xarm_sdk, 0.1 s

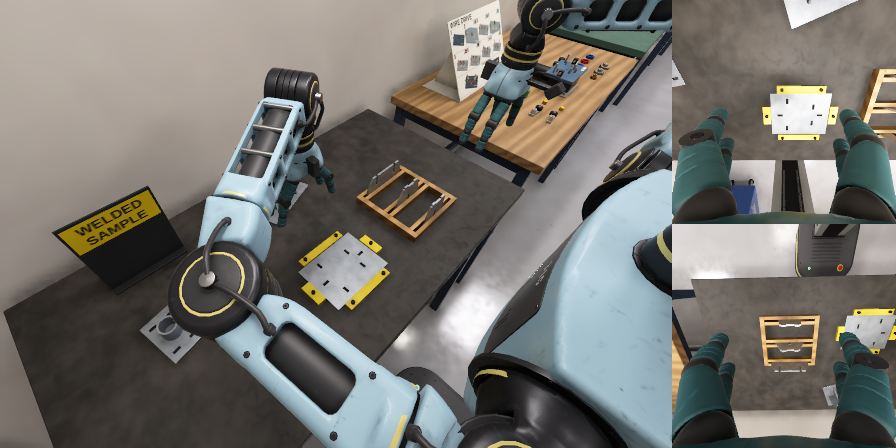R 348 -322 311, 0 0 -100, 0 100 0, 112, tips 19 -66 131, 19 66 131, -19 66 131, -19 -66 131. L 525 48 228, 0 0 -100, 0 -100 0, 112, tips 19 66 131, 19 -66 131, -19 -66 131, -19 66 131. Base. Camera 165 321 687, 44 -46 -77, -70 -71 2
right.set_servo_cartesian([348.0, -322.5, 310.6, -180.0, -0.2, -180.0])
right.set_gripper_position(850)
right.move_thumb(18.6, -65.8, 131.2)
right.move_index(18.6, 65.7, 131.2)
right.move_middle(-18.6, 65.7, 131.2)
right.move_ring(-18.6, -65.7, 131.2)
left.set_servo_cartesian([524.5, 47.8, 227.8, 180.0, 0.2, 0.0])
left.set_gripper_position(850)
left.move_thumb(18.6, 66.1, 131.0)
left.move_index(18.6, -66.2, 131.0)
left.move_middle(-18.6, -66.1, 131.0)
left.move_ring(-18.6, 66.2, 131.0)
base.move(0.0, 0.0, 0.0)

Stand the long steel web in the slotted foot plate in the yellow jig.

right.set_servo_cartesian([347.2, -323.6, 310.6, -180.1, 0.0, -180.0])
left.set_servo_cartesian([523.9, 46.8, 228.2, 180.1, 0.1, 0.0])
base.move(23.8, 19.4, -2.7)
